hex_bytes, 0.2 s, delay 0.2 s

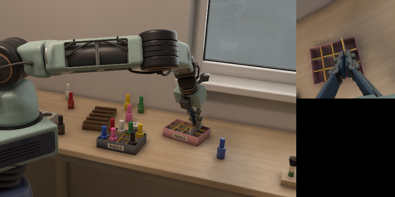R 204 566 1327, 26 86 44, 85 1 -53, 2. Camera 637, 2 34 94, 100 -4 0

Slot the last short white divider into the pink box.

7AE802873800800800FFE
